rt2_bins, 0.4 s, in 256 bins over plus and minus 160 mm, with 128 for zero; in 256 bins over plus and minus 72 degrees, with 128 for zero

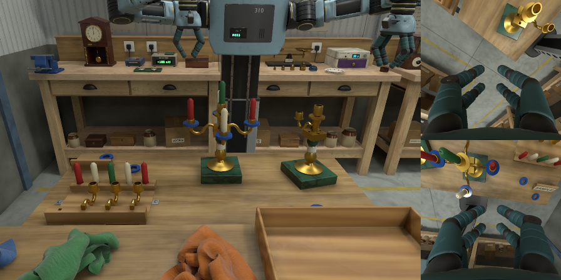R 331 -226 424, 0 0 -100, 15 -99 0, 19, tips 18 -18 131, 19 18 131, -19 18 131, -19 -17 131. L 473 390 420, 1 0 -100, -82 -57 0, 21, tips 19 18 131, 19 -18 131, -19 -18 131, -19 18 131. Base. Camera 1380 -175 574, -91 2 -42, 2 100 1

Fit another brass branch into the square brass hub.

0 129 128 128 128 128 128 211 128 128 128 128 128 128 128 128 128 128 128 128 129 128 128 128 128 128 208 128 128 128 128 128 128 128 128 128 128 128 128 182 67 111
